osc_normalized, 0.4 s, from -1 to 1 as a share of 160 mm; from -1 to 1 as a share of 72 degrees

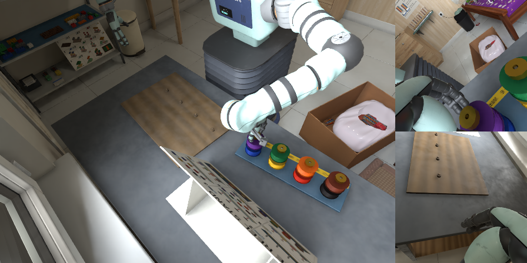R 423 -366 901, -45 -3 -89, 64 69 -34, 81, tips 13 -10 103, 18 89 104, 3 90 105. L 445 379 849, 0 0 -100, 99 14 0, 33, tips 13 -16 104, 20 -62 105, 6 -62 105. Base. Camera 873 618 1500, -38 -47 -80, -72 70 -7

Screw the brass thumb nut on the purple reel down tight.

[-0.001, 0.002, 0.002, 0.000, 0.000, 0.000, -1.00, 0.000, 0.000, 0.000, 0.000, 0.000, 0.000, 0.000, 0.000, 0.000, 0.000, 0.002, -0.003, -0.002, -0.002, 0.151, 0.50, 0.000, -0.037, 0.000, 0.000, 0.056, 0.000, 0.000, 0.050, 0.000, 0.000, 0.000, 0.000]
